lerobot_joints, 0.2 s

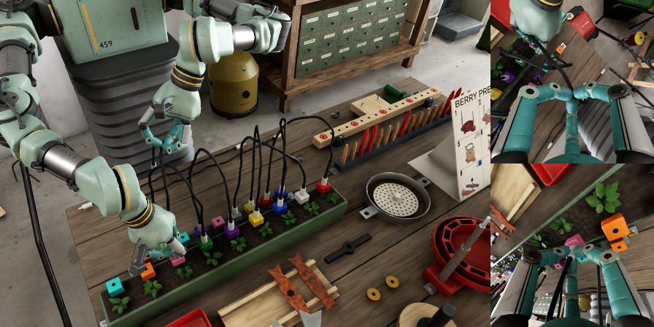R joints 81 16 -88 48 -109 88 -21, 658 -104 121, 4 28 -96, -91 -40 -15, 7, tips 0 -12 144, 9 5 144, -11 5 144. L joints 87 17 -72 86 -114 97 -68, 528 -51 297, 1 -46 -89, -30 -84 44, 3, tips 0 11 133, 6 -5 132, -9 -5 133. Torso joints 371. Base. Camera 1106 -185 802, -62 36 -70, 51 86 0
{"right_j1.pos": 81.3, "right_j2.pos": 16.1, "right_j3.pos": -87.9, "right_j4.pos": 47.6, "right_j5.pos": -108.7, "right_j6.pos": 87.9, "right_j7.pos": -21.3, "right_grip.pos": 5, "right_thumb_x.pos": 0.0, "right_thumb_y.pos": -12.2, "right_thumb_z.pos": 144.1, "right_index_x.pos": 9.0, "right_index_y.pos": 5.2, "right_index_z.pos": 143.8, "right_middle_x.pos": -11.0, "right_middle_y.pos": 5.5, "right_middle_z.pos": 144.2, "left_j1.pos": 87.2, "left_j2.pos": 17.0, "left_j3.pos": -71.7, "left_j4.pos": 86.5, "left_j5.pos": -114.1, "left_j6.pos": 97.3, "left_j7.pos": -68.1, "left_grip.pos": 2, "left_thumb_x.pos": 0.0, "left_thumb_y.pos": 10.7, "left_thumb_z.pos": 132.9, "left_index_x.pos": 6.0, "left_index_y.pos": -5.0, "left_index_z.pos": 132.0, "left_middle_x.pos": -8.5, "left_middle_y.pos": -5.4, "left_middle_z.pos": 133.1, "t1.pos": 370.9, "forward.pos": 0.0, "left.pos": 0.0, "turn_left.pos": 0.0}

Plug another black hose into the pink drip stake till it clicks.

{"right_j1.pos": 80.7, "right_j2.pos": 15.4, "right_j3.pos": -88.1, "right_j4.pos": 46.2, "right_j5.pos": -108.5, "right_j6.pos": 87.8, "right_j7.pos": -22.1, "right_grip.pos": 18, "right_thumb_x.pos": 0.0, "right_thumb_y.pos": 13.7, "right_thumb_z.pos": 126.5, "right_index_x.pos": -22.3, "right_index_y.pos": -11.6, "right_index_z.pos": 116.6, "right_middle_x.pos": 21.1, "right_middle_y.pos": -12.8, "right_middle_z.pos": 116.2, "left_j1.pos": 87.2, "left_j2.pos": 16.9, "left_j3.pos": -71.7, "left_j4.pos": 86.1, "left_j5.pos": -114.0, "left_j6.pos": 97.4, "left_j7.pos": -68.4, "left_grip.pos": 0, "left_thumb_x.pos": 0.0, "left_thumb_y.pos": 3.2, "left_thumb_z.pos": 127.9, "left_index_x.pos": -0.9, "left_index_y.pos": 0.6, "left_index_z.pos": 125.9, "left_middle_x.pos": 1.1, "left_middle_y.pos": 0.5, "left_middle_z.pos": 125.9, "t1.pos": 370.5, "forward.pos": 0.0, "left.pos": -0.2, "turn_left.pos": 0.0}
